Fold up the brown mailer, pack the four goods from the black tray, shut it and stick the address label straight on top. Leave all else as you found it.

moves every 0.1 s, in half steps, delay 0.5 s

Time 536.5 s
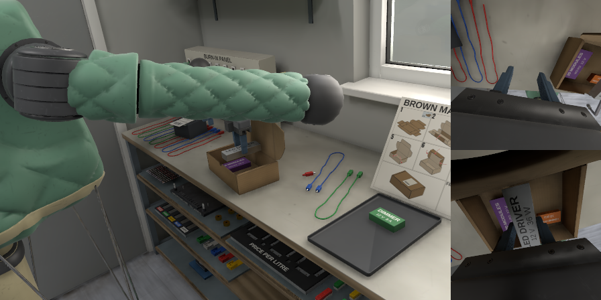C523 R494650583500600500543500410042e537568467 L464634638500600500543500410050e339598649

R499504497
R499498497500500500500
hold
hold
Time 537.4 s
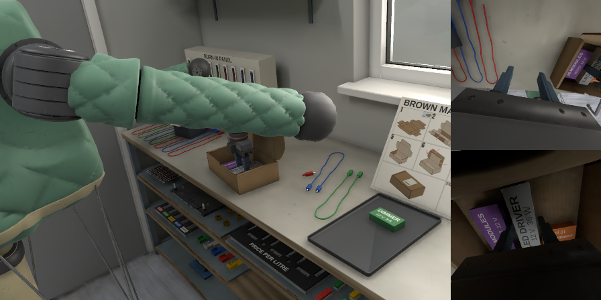C523 R494665583500600500543500410049e534576468 L464634638500600500543500410050e339598649

R526444420500526500500
R534480390499534502500
R538498379499536502500
R539500377500538500500
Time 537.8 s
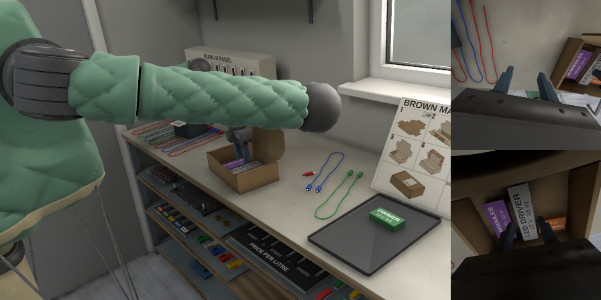C523 R494649581500600500542500409049e537568465 L464634638500600500543500410050e339598649

R546502381500540500500e501492383
R557502387500540500500e497486387
R571502398500538500500
R583504405500538500500
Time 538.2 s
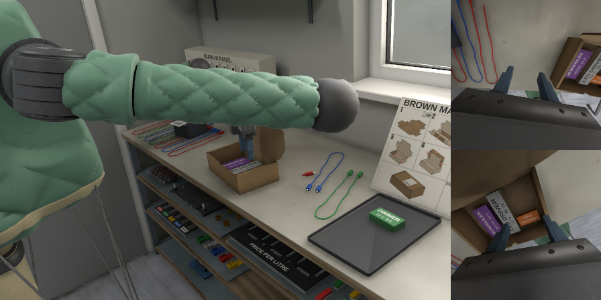C523 R501642561500600500520500402069e542564443 L464634638500600500543500410050e339598649

R588504412499538502500
R594506414497540501500
R600504424498538499500
R601506429501538498500e486486445
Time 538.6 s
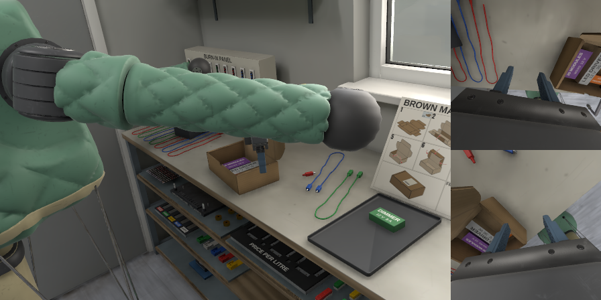C523 R513642537501600501491501400069e541561416 L464634638500600500543500410050e339597649

R605506431501538498500e488484454
R603504435500538500500
R603504435500538500500
R604506433498538499500
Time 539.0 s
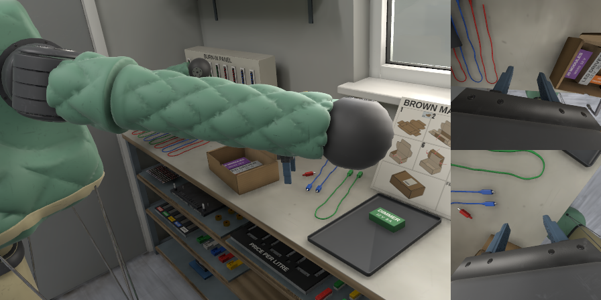C523 R534644519500600500463500407069e537559396 L464634638500600500543500410050e339598649

R601506434498536499500
R601504434501538498500
R602502437501538498500e499494495
R595502440499536497500
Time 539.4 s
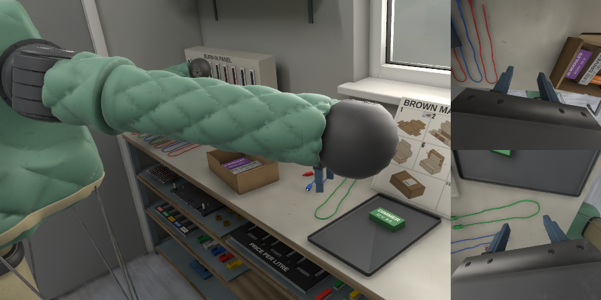C523 R557646504500600500437500422069e534555384 L464634638500600500543500410050e339598649

R559500463499522497500
hold
hold
hold
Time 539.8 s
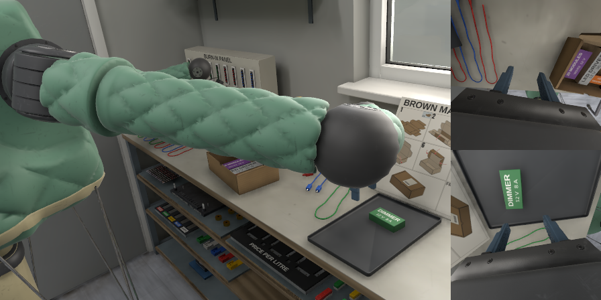C523 R580648490500600500418500443069e531554378 L464634638500600500543500410050e339598649

hold
hold
hold
hold
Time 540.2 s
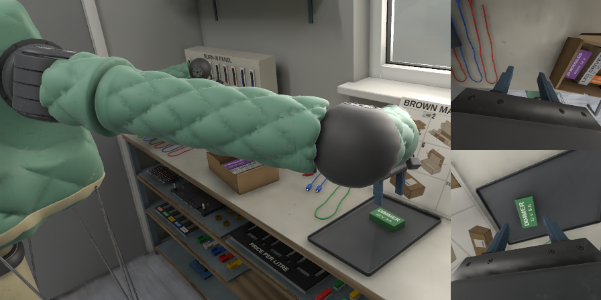C523 R588649485500600500413500451069e531553378 L464634638500600500543500410050e339598649

hold
R495494504
hold
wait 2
R495536497499500502500
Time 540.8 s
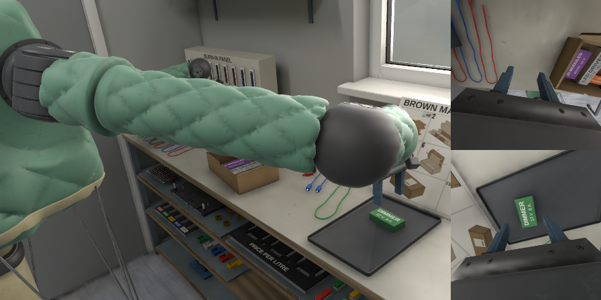C523 R588649485501600500413501451069e531553378 L464634638500600500543500410050e339598649

R494574499
R494580499
R496562500
R497530498
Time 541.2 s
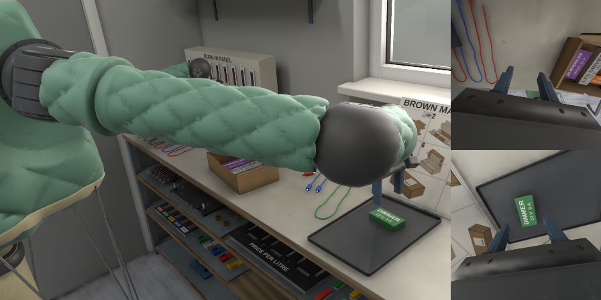C523 R587648485501600500413501451069e531553378 L464634638500600500543500410050e339598649

R498506499
hold
R497496501502500501473
R497496501
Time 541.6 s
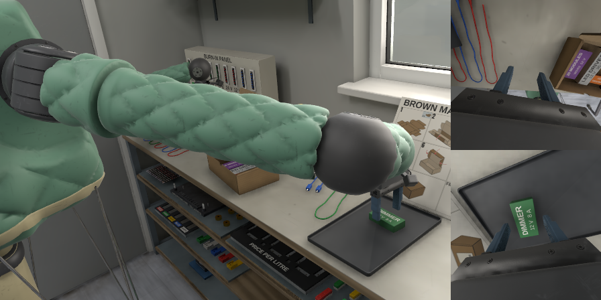C523 R587664485500600499413499451069e532560382 L464634638500600500543500410050e339598649

hold
hold
hold
R496496500498500499496
